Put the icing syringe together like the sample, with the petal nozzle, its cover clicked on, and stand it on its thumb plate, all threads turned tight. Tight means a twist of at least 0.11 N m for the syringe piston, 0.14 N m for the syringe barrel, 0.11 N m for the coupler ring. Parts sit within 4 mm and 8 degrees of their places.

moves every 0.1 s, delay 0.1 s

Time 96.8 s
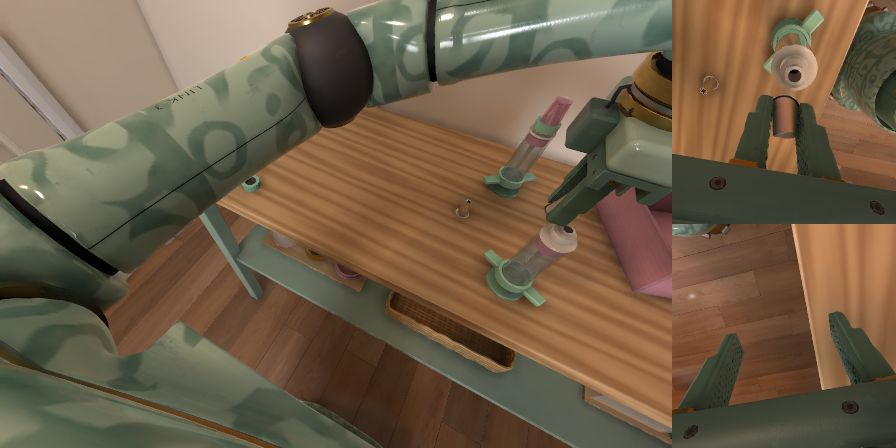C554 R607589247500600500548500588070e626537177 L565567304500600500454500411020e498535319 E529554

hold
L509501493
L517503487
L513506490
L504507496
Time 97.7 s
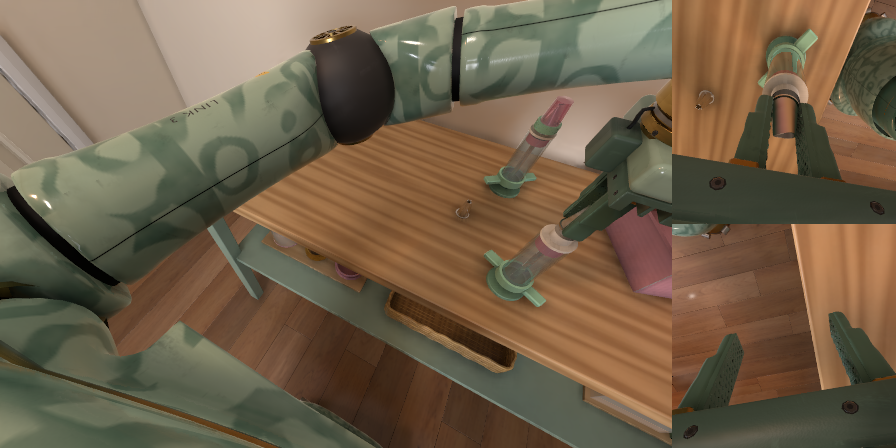C554 R607589247500600500548500588070e626537177 L570570301500600500454500411020e503536315 E529554

hold
L499502499
L500504499
L500505500
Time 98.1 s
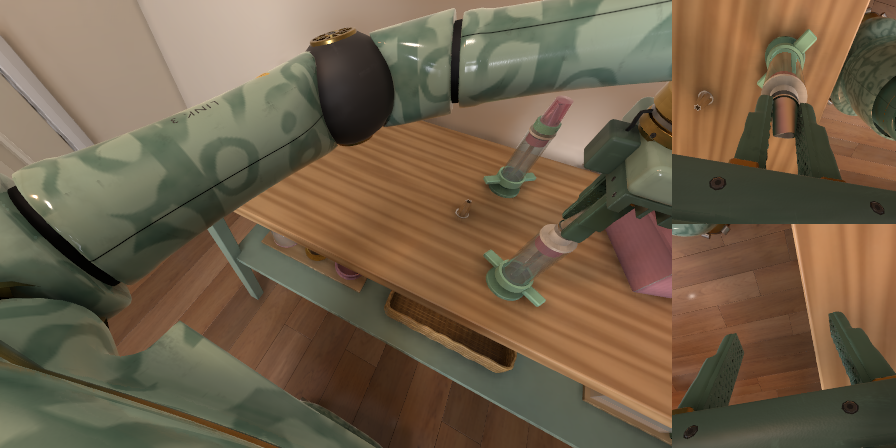C554 R607589247500600500548500588070e626537177 L570571301500600500454500411020e503537315 E529554

L500504500
L499502500
hold
hold
L500499500
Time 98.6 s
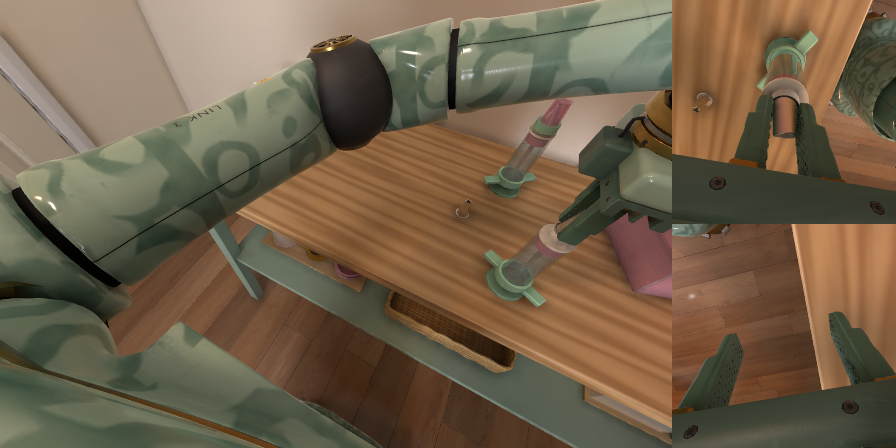C554 R607589247500600500548500588070e626537177 L570572301500600500454500411020e502538315 E529554

hold
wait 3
L499500499500500500513
hold
hold
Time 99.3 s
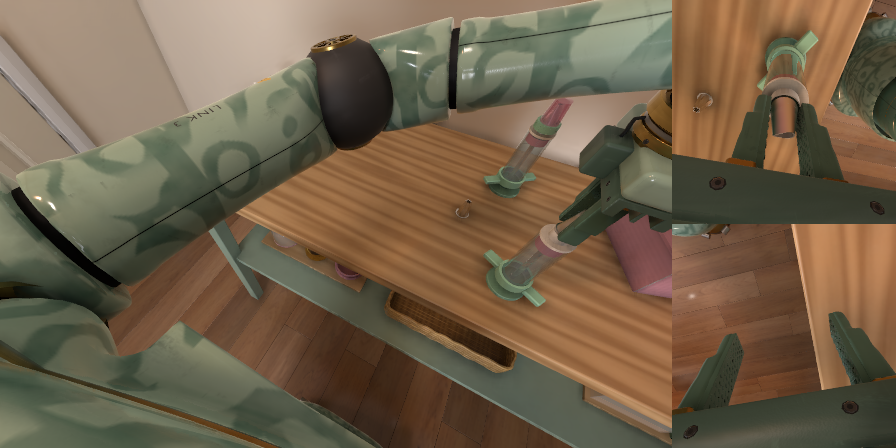C554 R607589247500600500548500588070e626537177 L570572301500600500454500411033e502538315 E529554

hold
R497500504502501503500 L500492500500500500508
R492501512505502509500 L499479500
R486501520509504515496 L494471502500495500508
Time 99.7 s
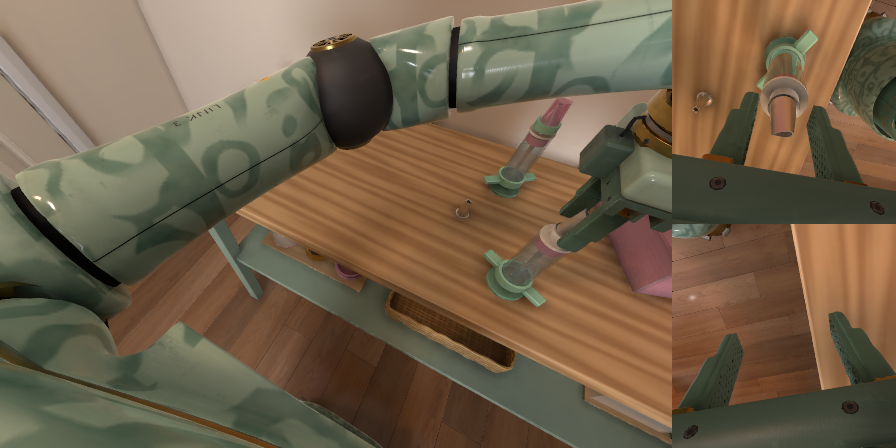C554 R606589249496600502549500587070e626537177 L570569301500600500454500411041e503535314 E529554

R481502528512505520500 L485470506499488500500
R478502533515506523500 L472478511499478500503
R477500536517507525500 L458492517500467500500
R477499537518507525496 L449502520500460500500
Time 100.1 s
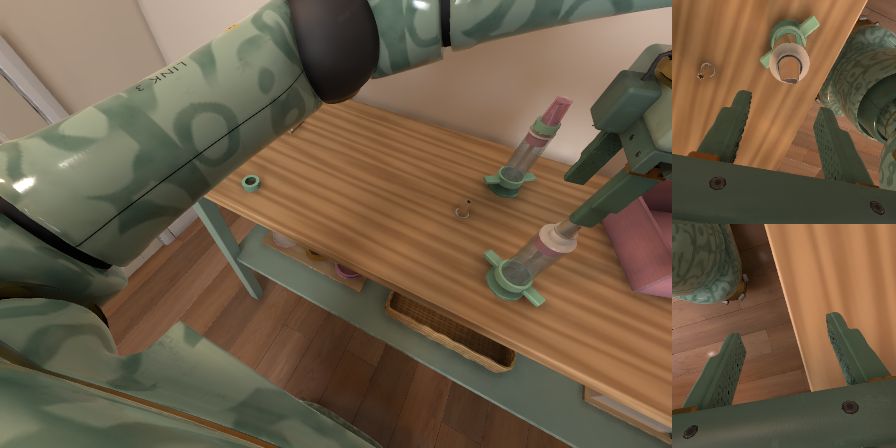C554 R598590262467592522556500583066e626539178 L561559304500600500478500403052e491525323 E529554

R477499537519507524500 L445507522499457500500
R478498536520507524500 L444510523499455500500
R479497536520507524500 L443512523500454501500
R480498535519506522500 L445514524500454501503
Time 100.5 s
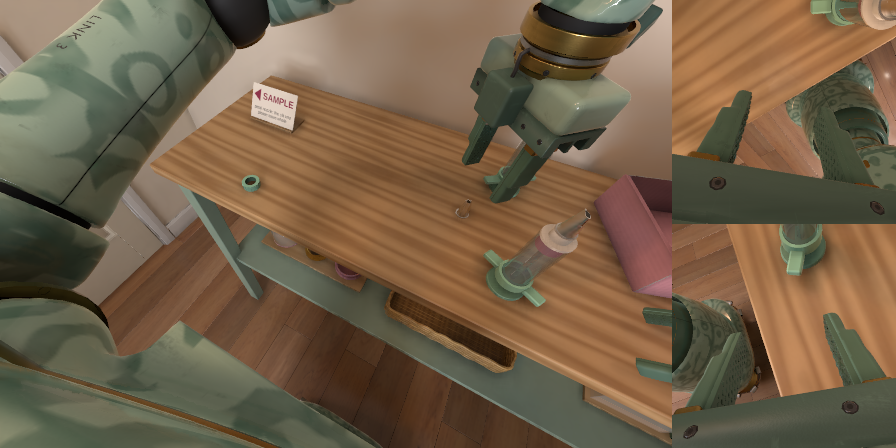C554 R588589278441565548563500577062e627542181 L538562314501600500542500409052e466520334 E529554

R480501532516506517500 L447518525499454500500
R482503527512505512500 L448521526499454500500
R484504521507503507500 L448522527500454501500
R488504512e502504514 L449522527500454501503
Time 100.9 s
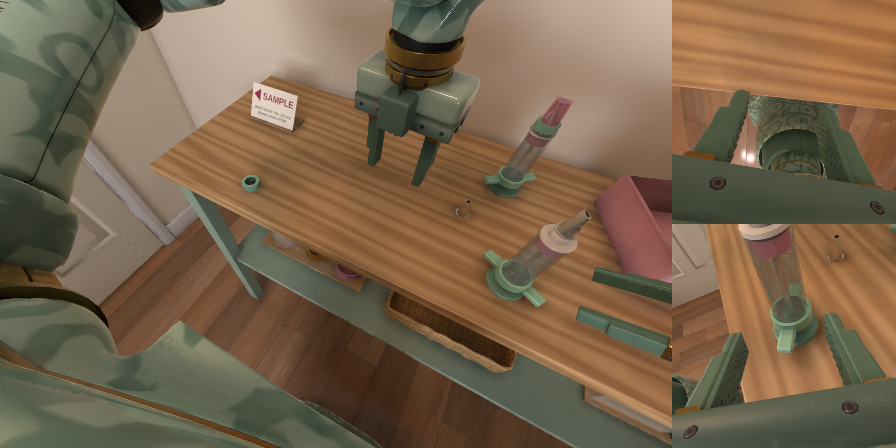C554 R579590292433538564569500572062e628547188 L512572327501600500594499466055e441521337 E529554

R494502505 L449522527500453500500
R498500501501500500500 L449521527500454500500
L449521527500453501500
L449520527500453501500
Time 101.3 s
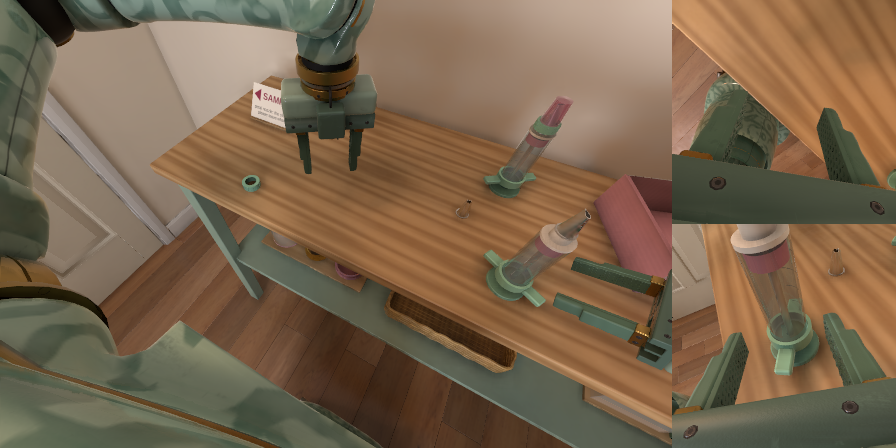C554 R578591293433537564569500572062e629548190 L493580337501600500596499527058e418525333 E529554

L449519527501453501500
L449517526501453501500
L450517526501453500500
L455516523501458500500
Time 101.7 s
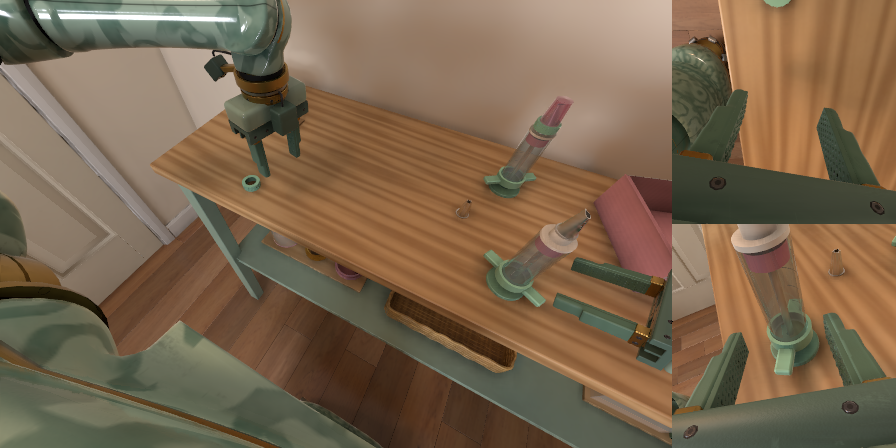C554 R578591293433537564569500572062e629548190 L471589349501600500554499584058e401530324 E529554

L463513519500467501500
L477507512500479501500
L490503505
hold
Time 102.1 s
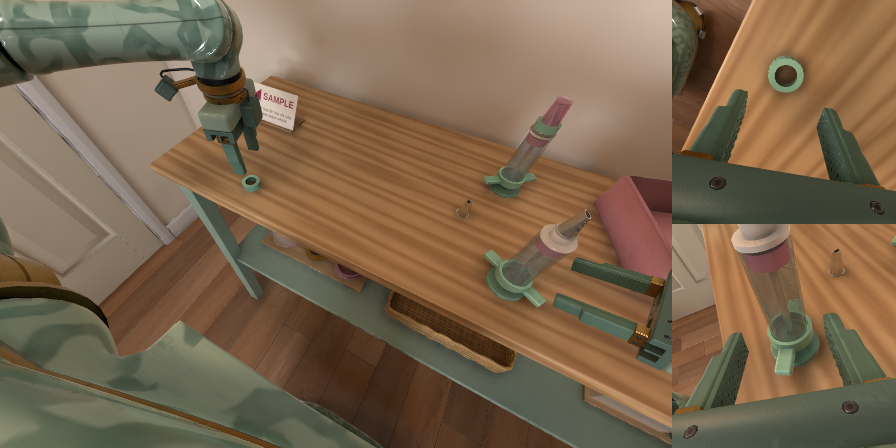C554 R578591293433537564569500572062e629548190 L457593356500600500513500599058e395533320 E529554

L500499500500500500500
hold
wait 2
L501500499
L501500498
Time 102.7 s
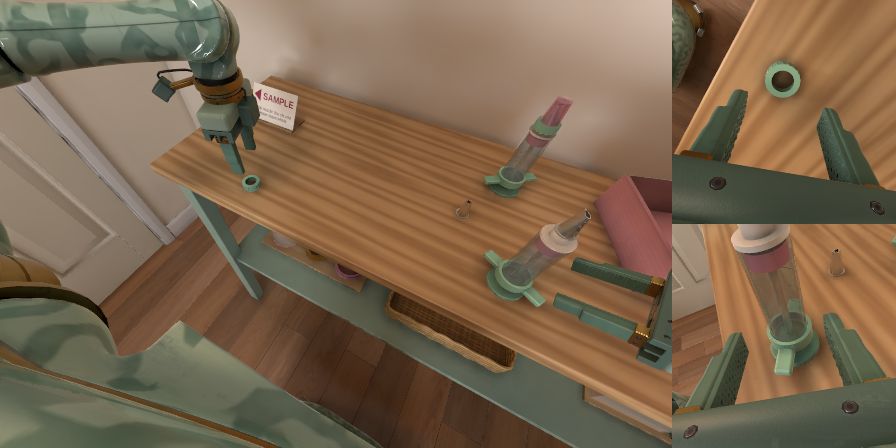C554 R578591293433537564569500572062e629548190 L457593357500600500513500599058e395533320 E529554

hold
L500499499
hold
hold
R492503506 L498513499
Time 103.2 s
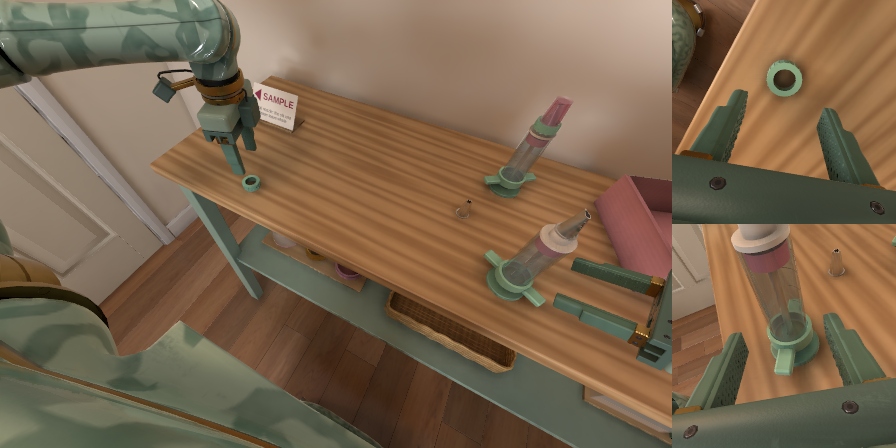C554 R578591293433537564569500572062e629548190 L458593356500600500513500599058e395533320 E529554

R485506513 L496527499
R482509517 L497533499
R482509517 L499531499
R485507513 L500522499
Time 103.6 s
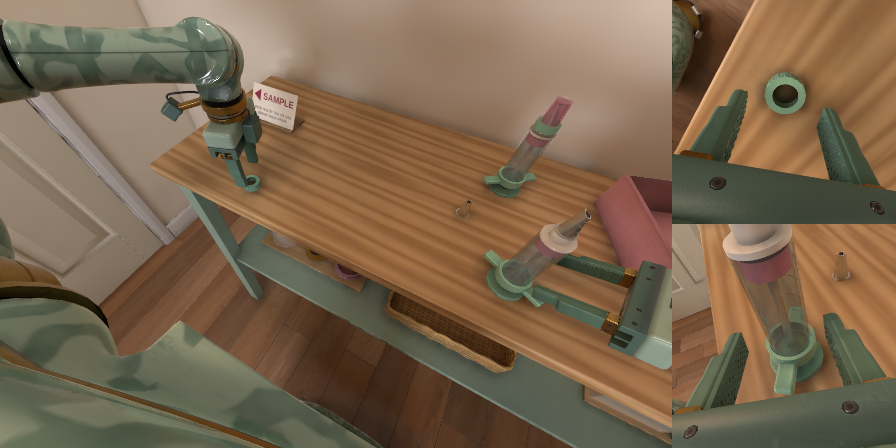C554 R572594299433537564569500572062e629551199 L457605356500600500513500599058e396537321 E529554

R490505508 L500512500
R495502504 L499505500
hold
hold
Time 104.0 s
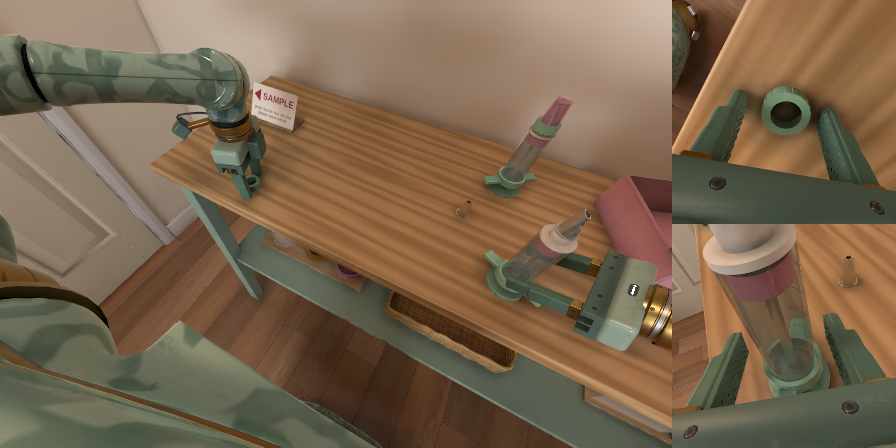C554 R568596302433537564569500572062e629552203 L457610356500600500513500599058e396538321 E529554

R500500499500500500460
R500500499500500500460
R500499500500500500460
R500499500500500500490
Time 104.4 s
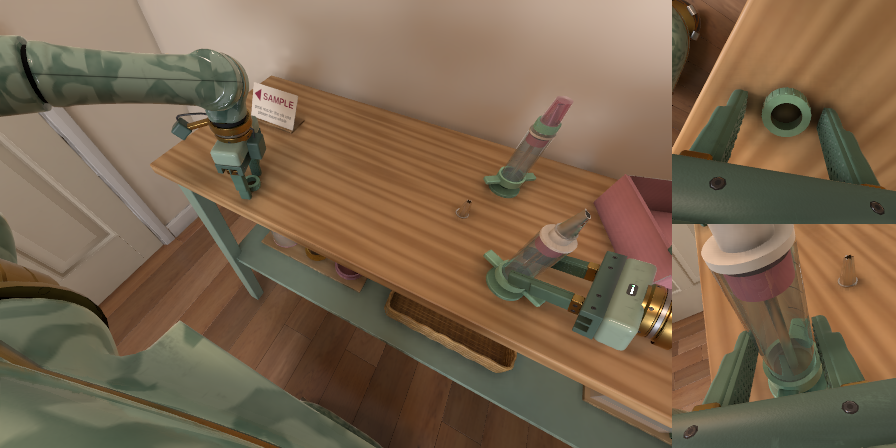C554 R568596302433537564569500572041e629552203 L457610356500600500513500599058e396538321 E529554

R500499500500500500490
R500499499500500500490
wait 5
L500499499500500500460
L500499499500500500460
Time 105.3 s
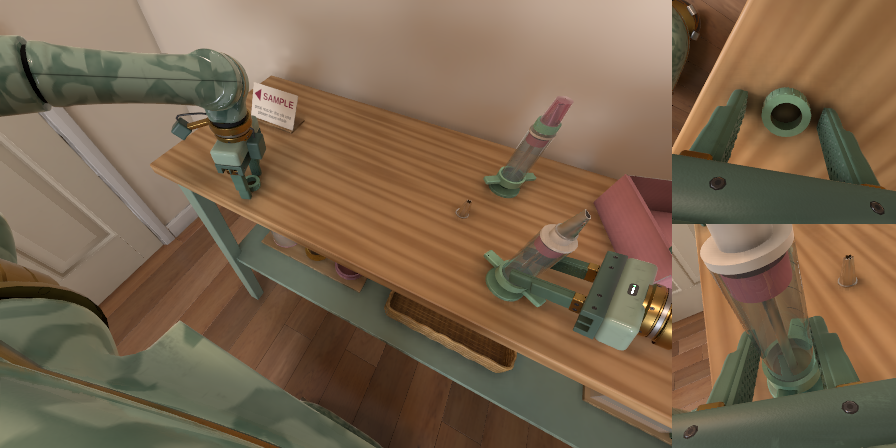C554 R568596302433537564569500572041e629552203 L457610356500600500513500599050e396538321 E529554

L500500500500500500460
L500500500500500500490
L501493499500499500490
L504481498501498500490e500491500
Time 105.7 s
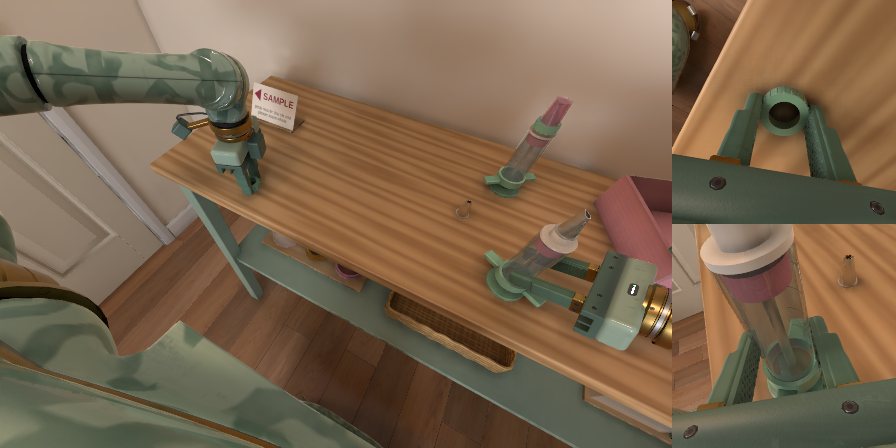C554 R568596302433537564569500572041e629552203 L457609356500600500512500599035e396538321 E529554

L512472494501493500500
L524468488500486500500
L536470483500479500500
R500500500 L545475478500473500500
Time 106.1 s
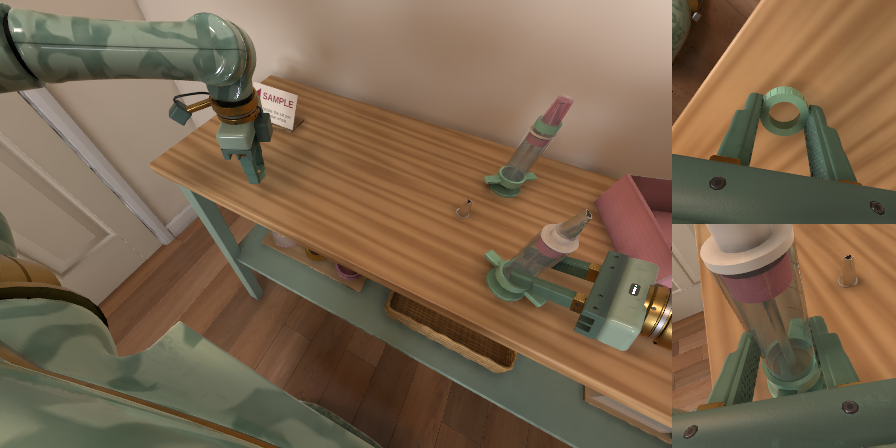C554 R568596302433537564569500572041e629551203 L467596351500600501492499600035e401531324 E529554

L551479476500470500500
L552479475500470499500
L552479475500469499500e546469512
L552479475500469499500
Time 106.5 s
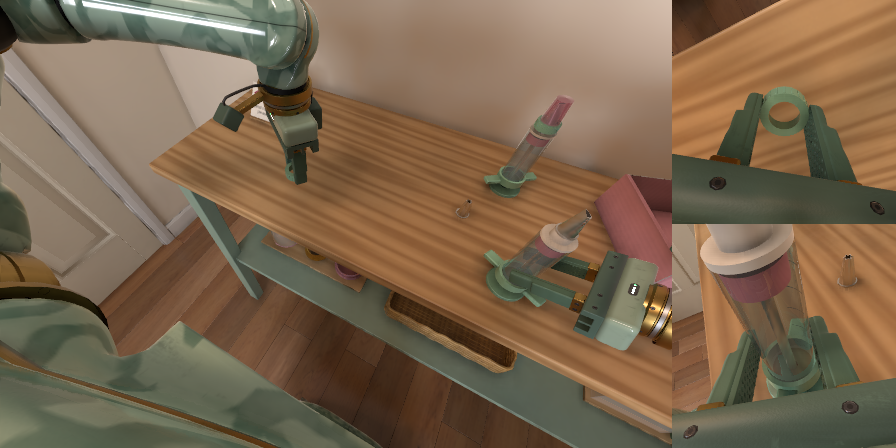C554 R568596302433537564569500572041e629552203 L489587340499600501449499586035e419519332 E529554

L553479475500469499500
L553480475500469498500
L552480475500470498500
L553479475501469499500
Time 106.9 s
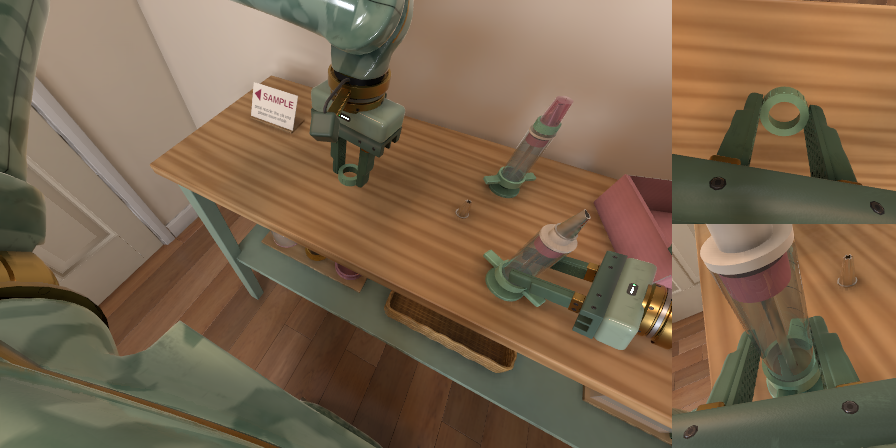C554 R568596302433537564569500572041e629552203 L512578329499600500415499553035e443506332 E529554

L553478475501469499500
L553479475500469498500
L553479475500469498500
L553479475501469498500e548489476
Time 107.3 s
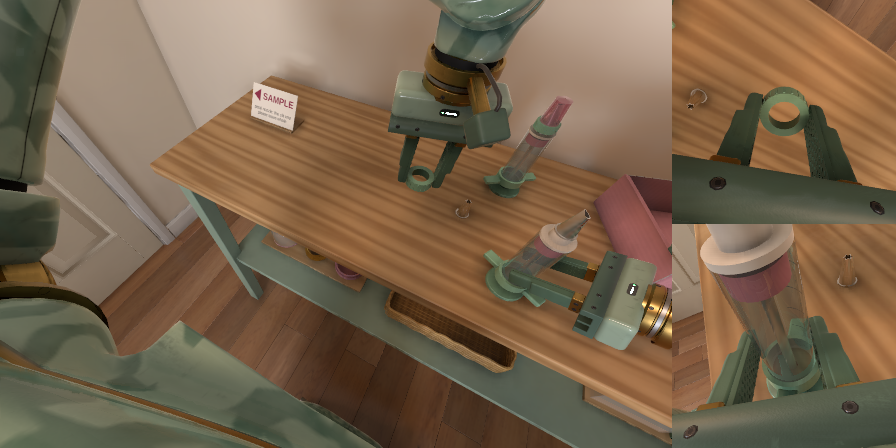C554 R568596302433537564569500572041e629552203 L535569318499600500400499509035e467495322 E529554

L553479475501469498500e546500479
L553479475500469498500e547501474
L550481477500471499500e546503471
L546485478501474499500e541508473
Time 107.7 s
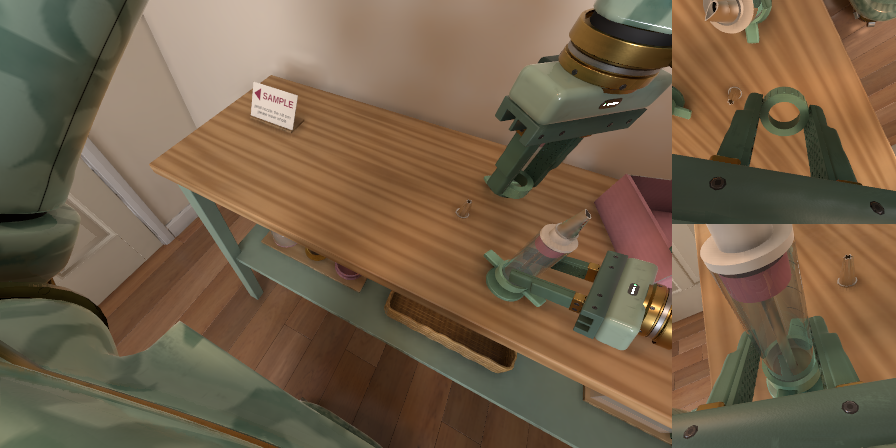C554 R568596302433537564569500572041e629552203 L558560308498600500407498463035e487495311 E529554

L536493483501479498500e532511480
R499499500 L522501489500487498500
L511503495500493498500
L504501499
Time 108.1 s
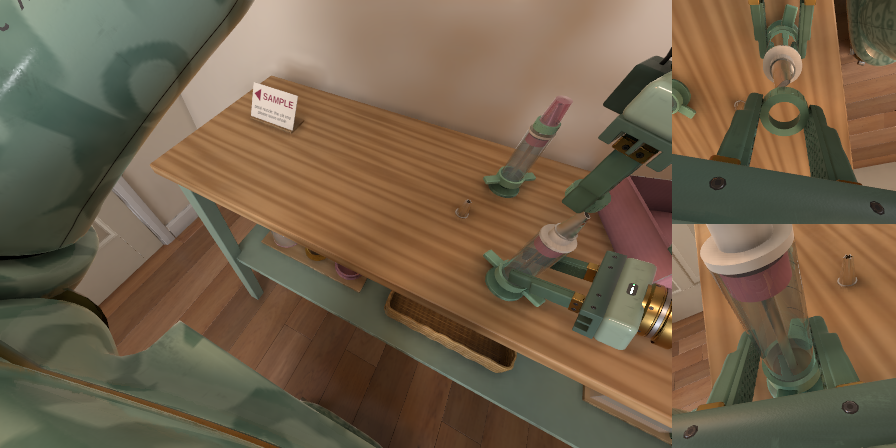C554 R568596302433537564569500572041e629552203 L569559302500600500417500444035e497499304 E529554

L501500500500500500500
hold
hold
L502501496
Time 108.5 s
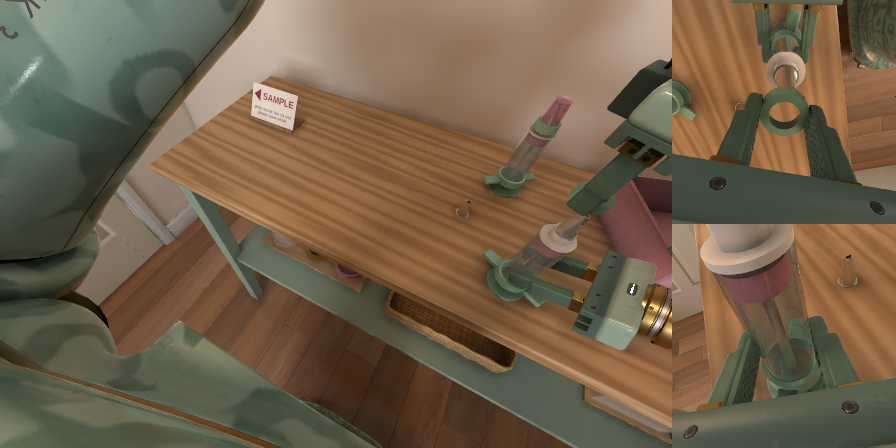C554 R568596302433537564569500572041e629552203 L569560302499600500417499444035e497499304 E529554

L504503493e504506500
L503506494e503509504
L501510498e501509506
L500516500
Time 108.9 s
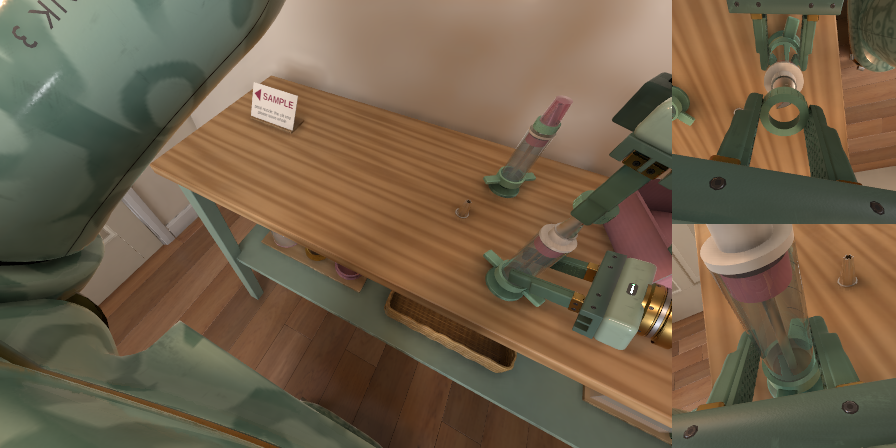C554 R568596302433537564569500572041e629552203 L570563300499600500417499444035e499502305 E529554

L499520500
L499517499
L500510499
L499505499
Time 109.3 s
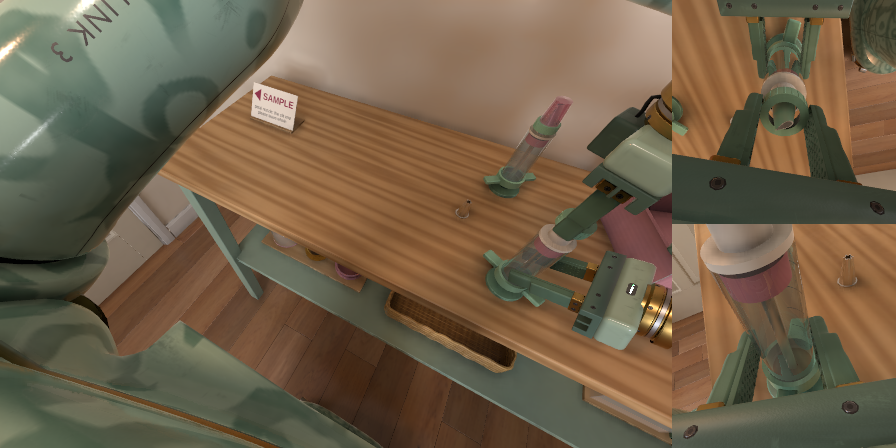C554 R568596302433537564569500572041e629552203 L570570300499600500418499443035e500505307 E529554

hold
hold
L500499500
hold
hold
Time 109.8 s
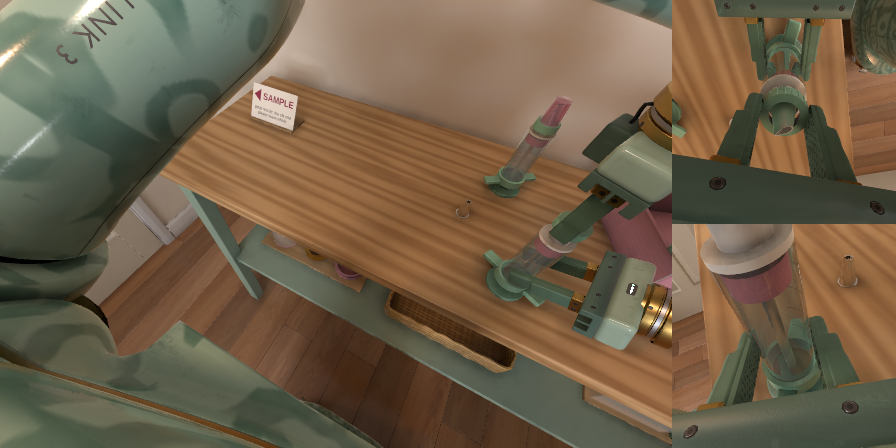C554 R568596302433537564569500572041e629552203 L570570301499600500418499443035e500506307 E529554

L499501500
L500502500
L500503500
L500503500
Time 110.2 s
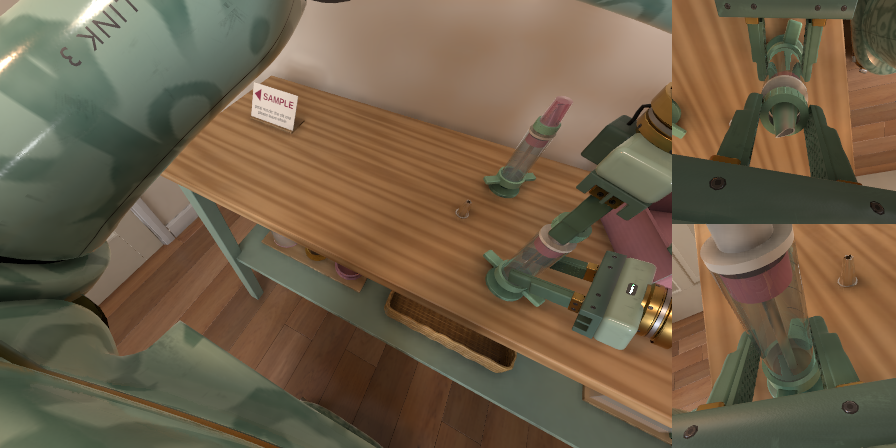C554 R568596302433537564569500572041e629552203 L570571301499600500418499443035e500506307 E529554

L499502500
L499499500
hold
hold
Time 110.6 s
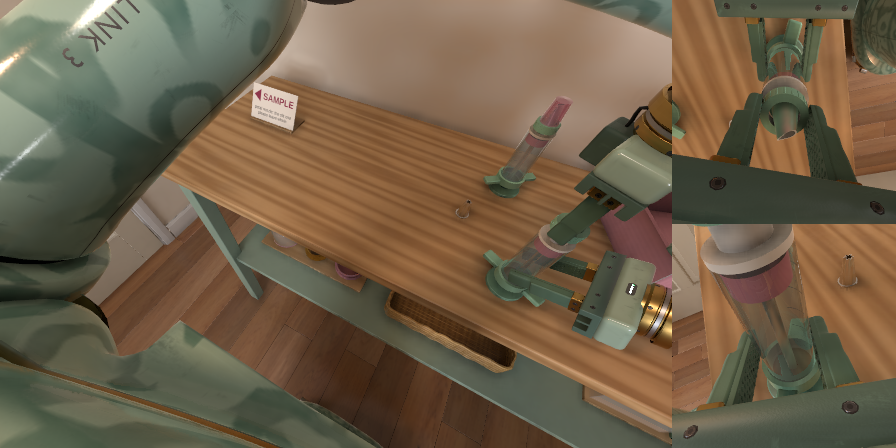C554 R568596302433537564569500572041e629552203 L570571301499600500418499443035e500506307 E529554

L500500499
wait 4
L499499499
hold
hold
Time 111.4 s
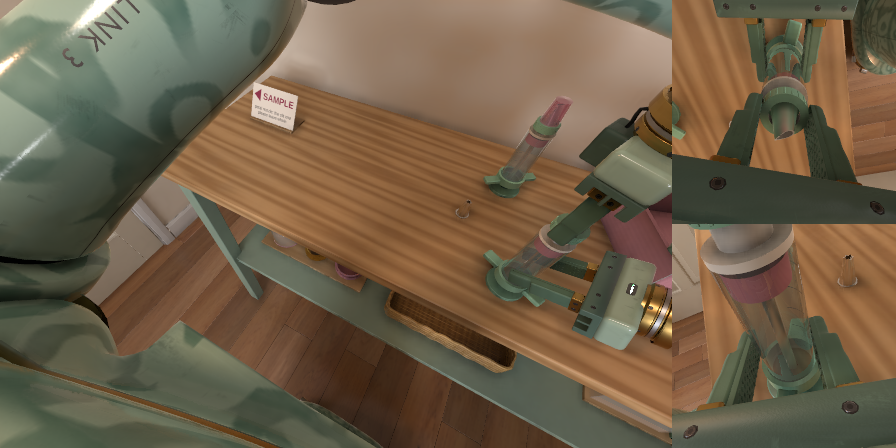C554 R568596302433537564569500572041e629552203 L570571301499600500418499443035e500506307 E529554

hold
L499500499
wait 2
L500501500
hold
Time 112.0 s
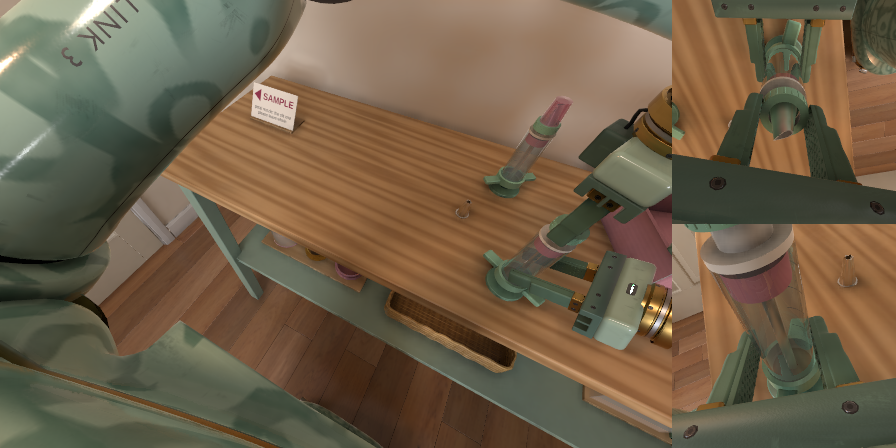C554 R568596302433537564569500572041e629552203 L570572300499600500418499443035e500506307 E529554

hold
hold
hold
L500501499500519500500
L500501499499538500500
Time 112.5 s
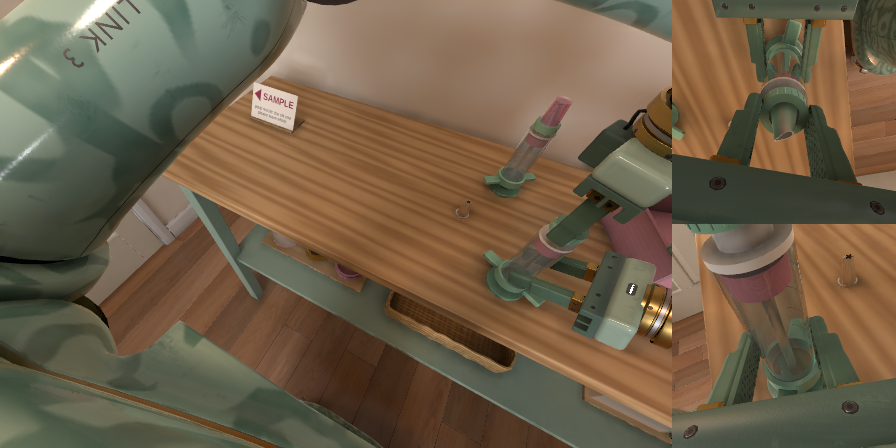C554 R568596303433537564569500572041e629552203 L570572301499600500412500453035e500507308 E529554

L500500499499549500500
L500499499499555501500
L500499499499558501500
L500500499499558501500
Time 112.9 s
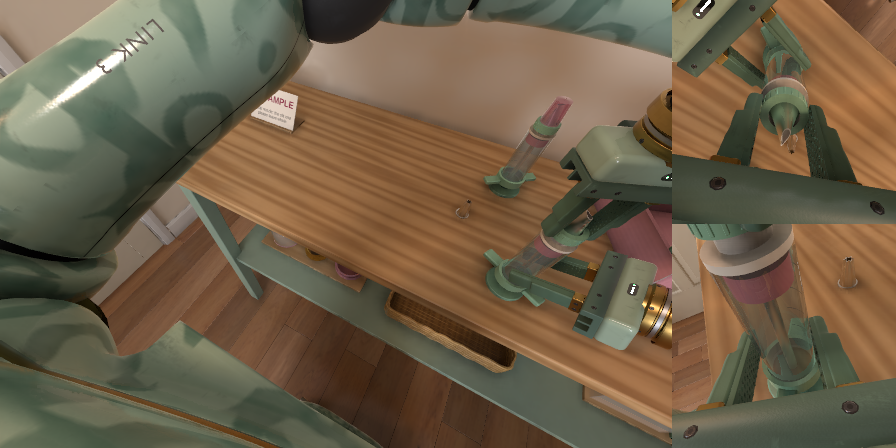C554 R568596302433537564569500572041e629552203 L570572301500600500405500532035e500515312 E529554

L499500499499558501500
L499499498499558501500
L500499498499558501500
L500499498499557502500
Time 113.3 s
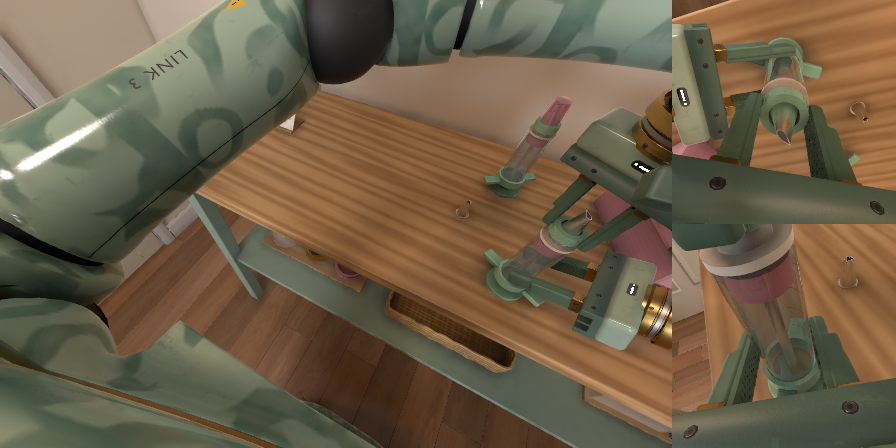C554 R568596302433537564569500572041e629552203 L570572300500600500465500594035e500524315 E529554

R500501500 L500499498499558502500
L499499498499558501500
L499499498499558501500
L499499498499558501500
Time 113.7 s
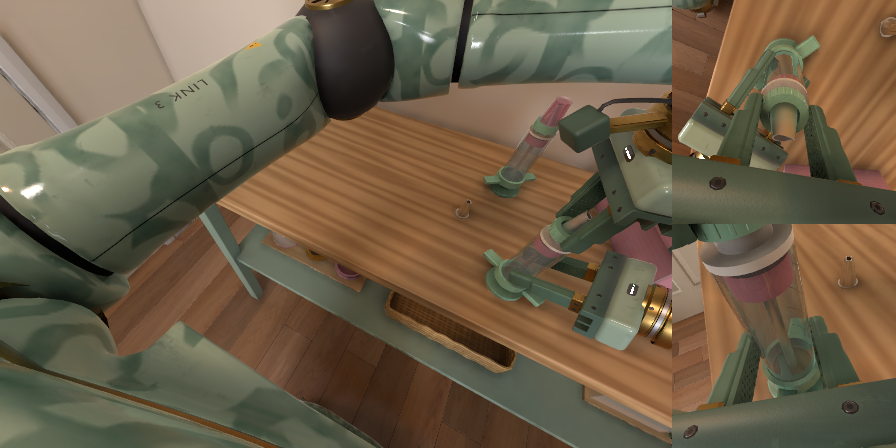C554 R568596302433537564569500572041e629552203 L570573300499600500550500586035e502532315 E529554

L499498498499558501500e505521497
L499498498499559501500e503514497
L499499499499559501500e501503499
L499498498500558501500e500499500
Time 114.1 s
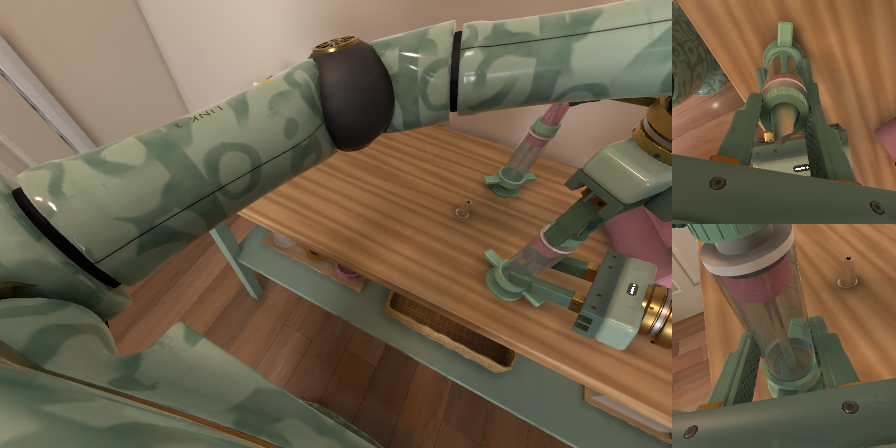C554 R568596302433537564569500572041e629552203 L570573300500600500599500514035e503538315 E529554

L499499499500558501500e501499500
L500498499499558501500e500498500
L499498499499558501500e500498500
L499498499500558501500e500499500
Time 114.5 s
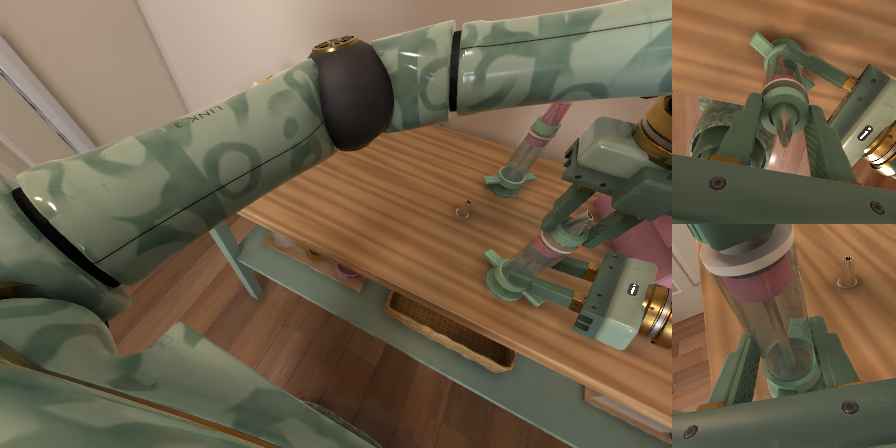C554 R568596302433537564569500572041e629552203 L570573300500600500574500433035e503538315 E529554

L499499499500558501500e500499500
L500499499500558501500e499498500
L500498499500559501500e500500499
L500498499499559501500e500501499
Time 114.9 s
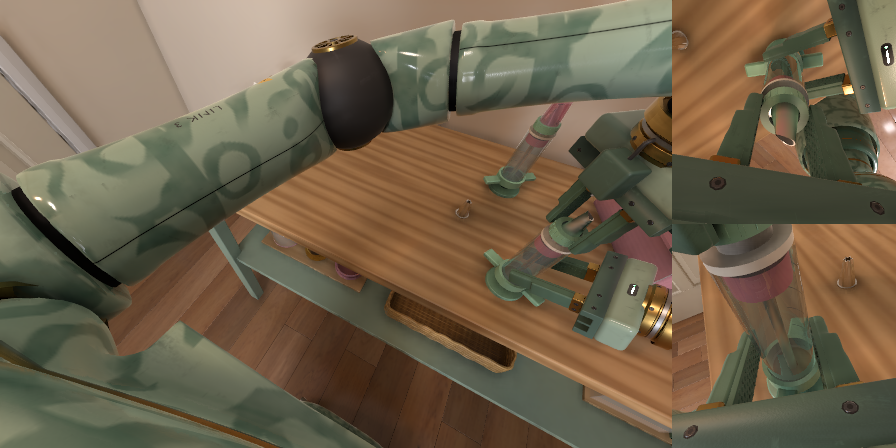C554 R568596302433537564569500572041e629552203 L570573300499600500494500400035e503538315 E529554

L500499500499558501500e501503499
L500498500499556500500
L500498499499545500500
L500498499500531500500
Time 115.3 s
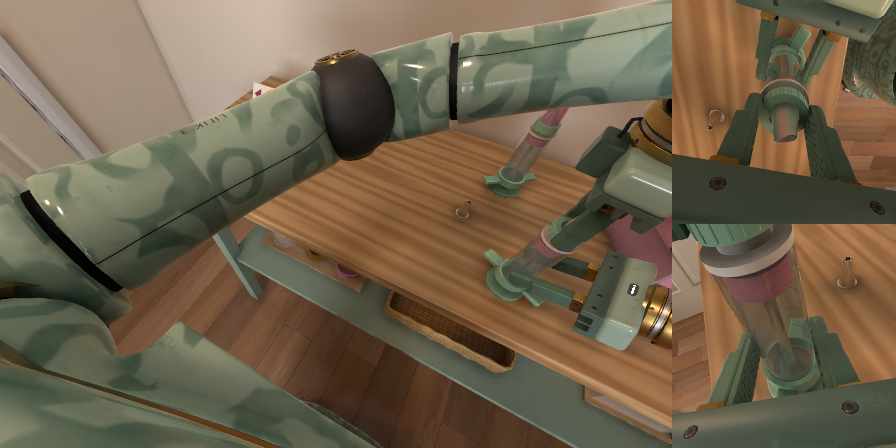C554 R568596302433537564569500572041e629552203 L570573301499600500424499435035e504542313 E529554

L500498499500516500500
hold
hold
L499499500500500500500
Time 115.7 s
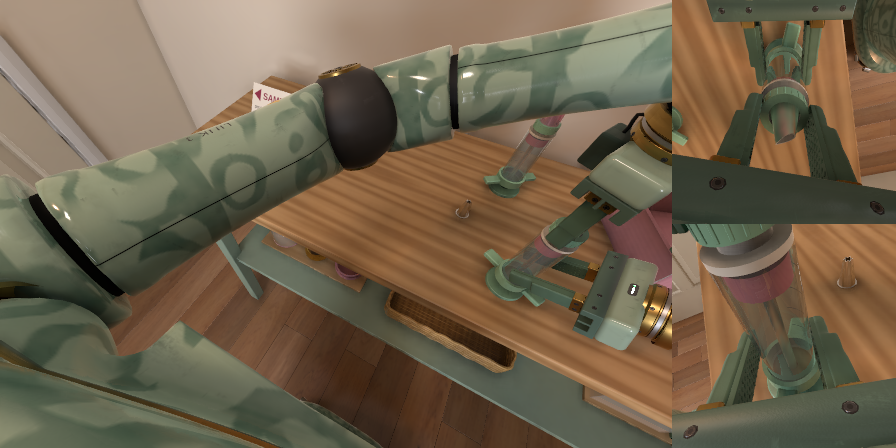C554 R568596302433537564569500572041e629552203 L570573301499600500415499447035e504543313 E529554

hold
L500499499
L500499499
hold
L499499500
hold
